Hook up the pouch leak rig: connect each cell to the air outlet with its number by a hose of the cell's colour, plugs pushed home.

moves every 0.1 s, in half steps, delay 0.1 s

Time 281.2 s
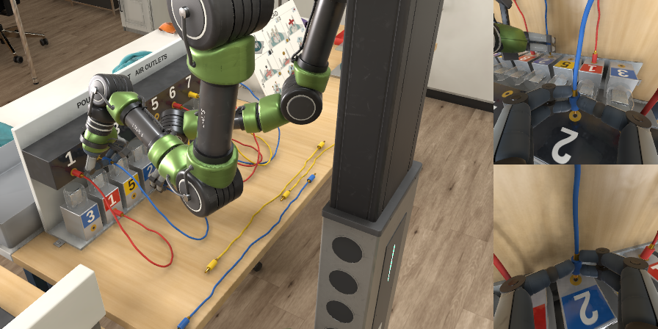C535 R432734555459591488457469415005t500490626i512512631m488512631e530654537 L407690525496591541441531426004t500510625i512488631m488488631e479654454

R483498511 L483498511
R490498506
Rt500516489i500483490m500483489
R493498504t500518486i500482488m500481487
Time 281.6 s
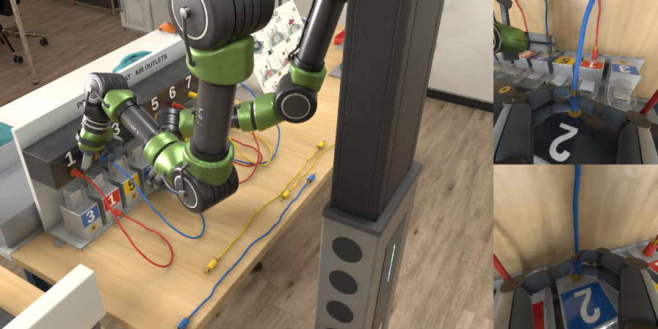C535 R430734556460591487457469415005t500490626i512512631m488512631e527653538 L405690526496591541441531426004t500510625i512488631m488487631e476653456

Rt500520484i500480486m500479485
Rt500521482i500479485m500478484
Rt500521483
hold
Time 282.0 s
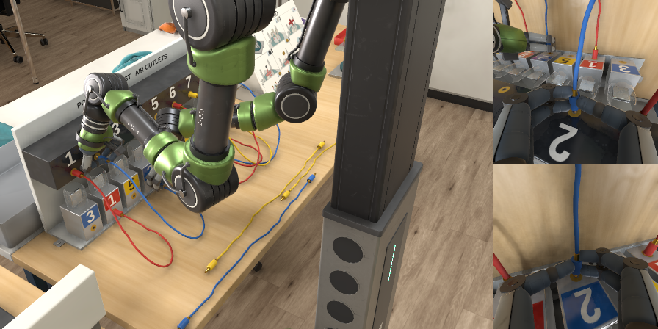C535 R430734556460591487457469415005t500490626i512512631m488512631e527653538 L405690526496591541441531426004t500509625i512488631m488487631e476653456

R493496504 L495498503
R485496510 L488498508
R475496516 L480498513
R466498521 L473498517
R466496521 L473498517
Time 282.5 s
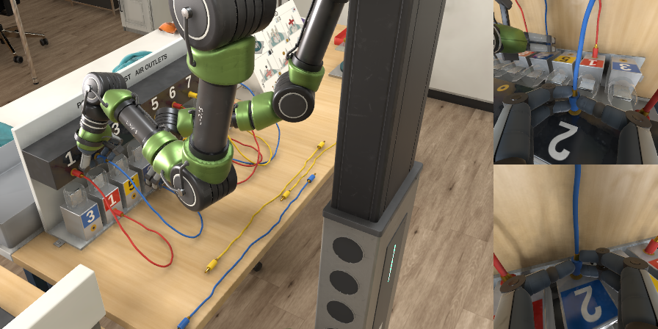C535 R429734557460591487457469415005t500490625i512512631m488512631e525652539 L404690527496591541441531426004t500509625i512488631m488487631e475653457

R461496525501502502500 L471498518
R459496526 L468498520
R463498524 L468498520
R463498521
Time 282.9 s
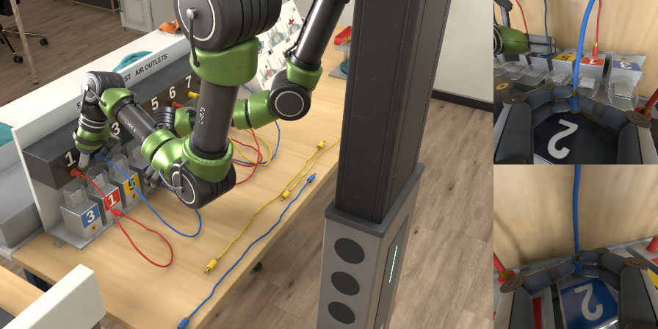C535 R428734558461591487457470415005t500490625i512512630m488513631e522651539 L403690528496591541441531426004t500509625i512488631m488487632e473652459

R472496515 L481500512
R480496510 L488500508
R487496506 L493500504
R493496504 L497500502
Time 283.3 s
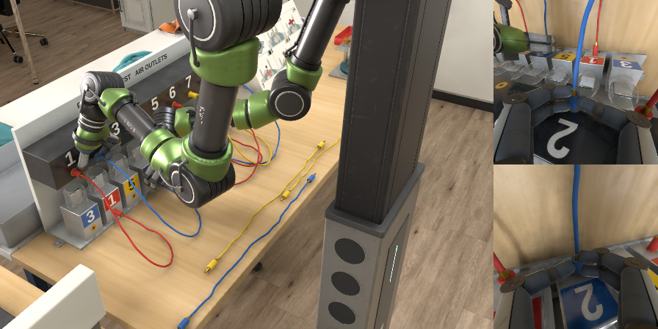C535 R428734558460591488457470415005t500490625i512512630m488513631e522651539 L403690528496591541441531426004t500509625i512488631m488487632e473652459

hold
hold
hold
hold
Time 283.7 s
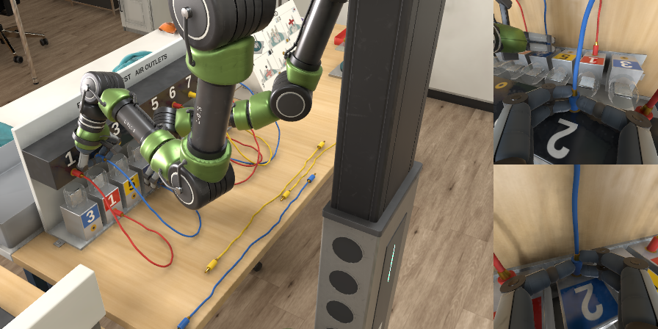C535 R428734558460591488457470415005t500490625i512512630m488513631e524652539 L403690528496591541441531426004t500509625i512488631m488487632e474653458

R493498504t500520484i500480486m500478485 L498500504t500480485m500522485
R495498503t500512491i500487491m500486490 L499500503t500488492i500513491m500514490
Rt500498500i500501498m500500497 Lt500503500i500500497m500501496
R497498502t500488504i500509500m500509499 L500500500t500513504i500491500m500492499
Rt500486505i500511501m500510500 Lt500515504i500489500m500490499
Rt500486505i500510501m500509501 Lt500513504i500489501m500490501
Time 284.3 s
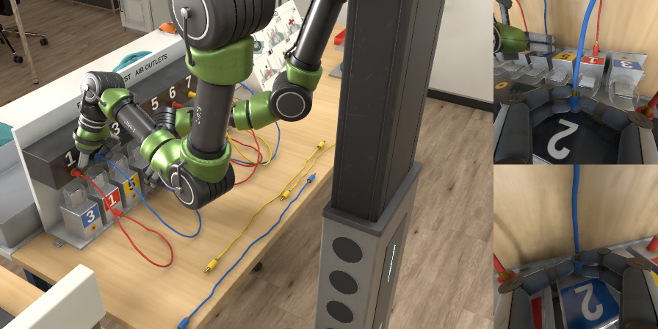C535 R428734558460591488457470415007t500489625i512513630m488513630e524652539 L403690528496591541441531426007t500511625i512487630m488487630e474653458

Rt500494501i500505500m500507501 L503498498t500505502i500495501m500495501
R501496497t500499500i500501500 Li500499500m500499500
Ri500499500 Lt500499500i500501500
Rm500503501
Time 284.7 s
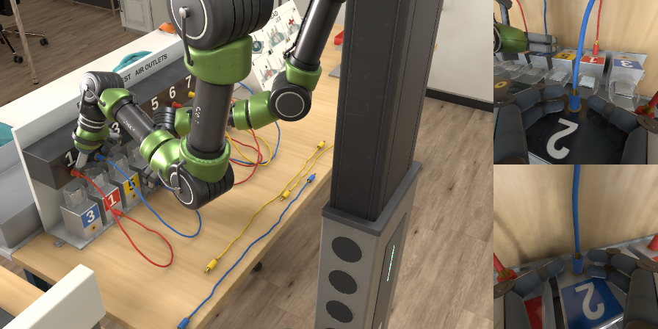C535 R427734559460591488457469415030t500475630i512523630m488522630e524652539 L403690528496591541441531426030t500524630i512477631m488477631e474653458

Rt500501500m500502501
Rm500501501
Rm500500501
R503498498m500499501 L504498500
hold
Rm500498500
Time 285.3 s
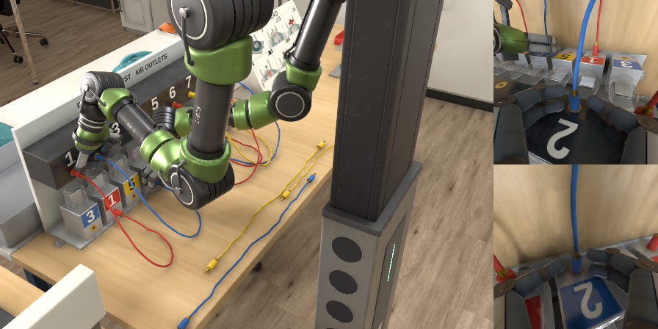C535 R427734558460591488457469415029t500477630i512522630m488524631e524652539 L403690528496591541441531426029t500524630i512478631m488478630e474653458

hold
R502500499
Rm500499499
hold
R509488499 L506488491
R522468498 L512470481
R543450494500502500500 L525452465500498500500
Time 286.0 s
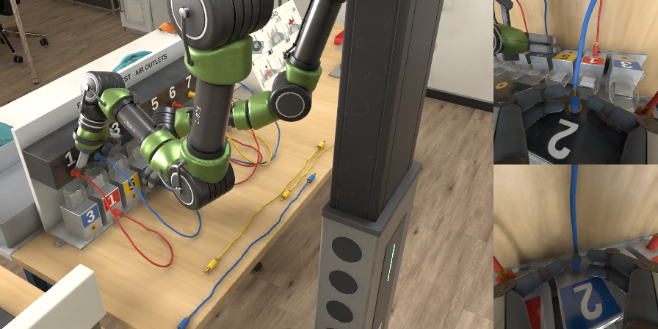C535 R428734558460591488457469415028t500477630i512522630m488522630e524652539 L403690528496591541441531426029t500524630i512478631m488478630e475653458

R568436488500504500500 L544442450498496501500
R589430491500512500500 L562450444498488501500
R605428502501522497500 L574466446497478499500
R612426516501530497500 L578482451498470501500
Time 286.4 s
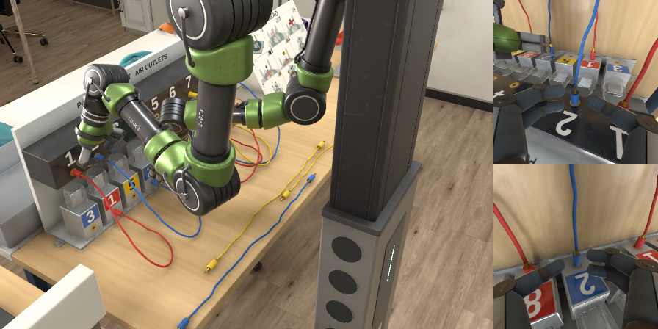C535 R436725557460591489455470416028t500477630i512522630m488522630e535654537 L408682522495591541442530424029t500524630i512478631m488478630e478654454

R614426527501536494500 L576492456499466503500
R613428532501538494500 L576498459502466506500
R614428534501540494500 L576500459504468510500
R614428534501540494500 L576502459508470512500
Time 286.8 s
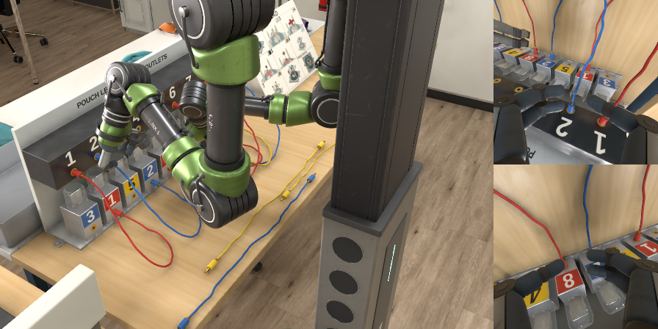C535 R451715560460591495443471424028t500477630i512522630m488522630e550655535 L418680515488591539454529416029t500524630i512478631m488478630e486655446

R614426534502540496500 L576500456511472514500
R614426534502540496500 L576500456515472512500
R614426534502540496500 L576500456516472511500
R611426534503538498500 L575502457519472507500
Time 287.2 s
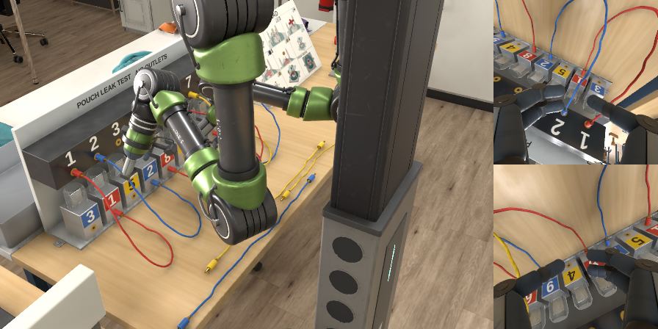C535 R468704566462592504427473437028t500477630i512522630m488522630e562654532 L430680509476589540466530411029t500524630i512478631m488478630e495655433

R611426534506536501500 L575502457519472504500
R611428534508534505500 L573502458520472502500
R609430533509532506500 L571500459521470499500
R599436529510528505500 L566500463519472497500
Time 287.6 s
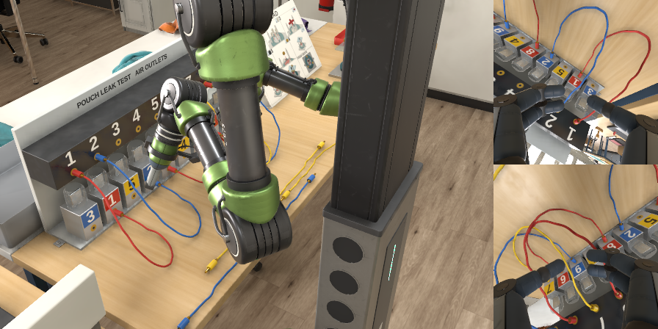C535 R488691572464592514415474455028t500477630i512522630m488522630e573652527 L442681502464583544480539410029t500524630i512478631m488478630e500651418

R587444525510524505500 L557500466518474495500
R566458518509518504500 L541502474514480496500
R540474510 L524500485510488496500
R518488505503506501500
